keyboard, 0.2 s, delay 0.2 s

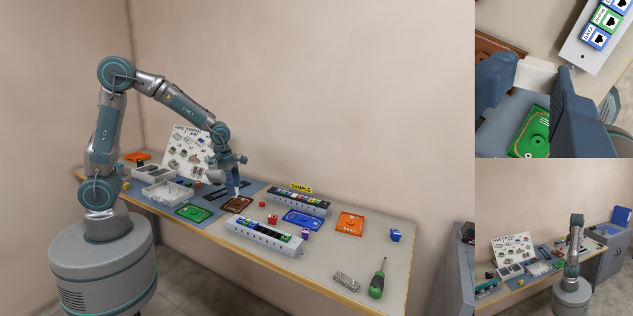R -23 459 939, 17 98 4, -40 11 -91, 36. Base. Camera 597, 0 32 95, 100 0 0

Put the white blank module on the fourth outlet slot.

> d27 f7 s38 e3 j3 x10
